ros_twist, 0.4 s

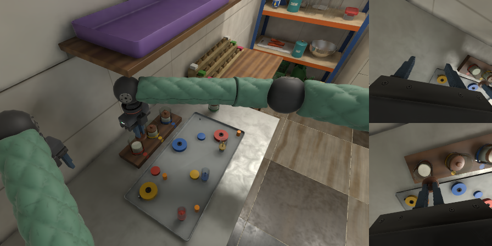R 1019 -89 141, -1 0 -100, 0 -100 0, 12. L 1060 199 204, 1 0 -100, 18 -98 0, 75. Base. Camera 599 232 725, 37 -57 -73, -84 -54 -1

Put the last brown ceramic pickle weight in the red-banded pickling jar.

right_twist: {linear: {x: 0.051, y: 0.036, z: -0.019}, angular: {x: -0.01, y: 0.00, z: 0.00}}
right_gripper: {position: 0.009}
left_twist: {linear: {x: -0.001, y: 0.002, z: 0.000}, angular: {x: -0.01, y: 0.00, z: 0.00}}
left_gripper: {position: 0.075}
cmd_vel: {linear: {x: 0.000, y: 0.000}, angular: {z: -0.003}}
